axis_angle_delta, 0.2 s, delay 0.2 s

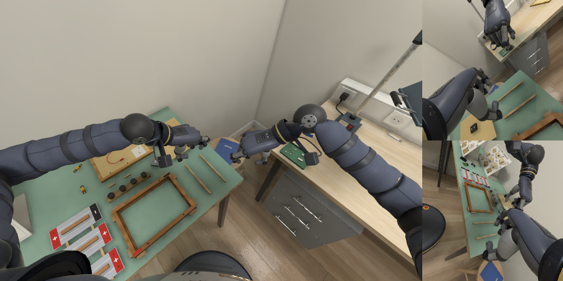R 428 -76 189, -1 12 -99, -13 98 12, 27, tips 18 18 106, 16 76 108, 6 44 75, -10 40 66, -21 39 59. L 448 97 188, 7 -9 -99, -61 78 -11, 26, tips 17 -18 106, 16 -75 107, 6 -43 74, -10 -40 66, -21 -39 60. Base. Camera 126 6 678, 62 6 -79, 10 -99 0

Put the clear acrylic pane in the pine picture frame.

right position: -0.2 0.6 0.1; rotation: 0.00 0.02 1.00 0.5; gripper: 2.3; thumb: -0.1 0.2 -0.2; middle: 0.0 0.0 0.0; ring: 0.0 0.0 0.0; little: 0.0 0.0 0.0
left position: -0.1 -0.2 0.2; rotation: -0.87 -0.17 0.46 0.5; gripper: 2.3; thumb: 0.4 -0.2 -0.2; index: 0.0 0.0 0.0; middle: 0.0 0.0 0.0; ring: 0.0 0.0 0.0; little: -0.1 0.0 0.0
base: -0.1 0.0 9.2
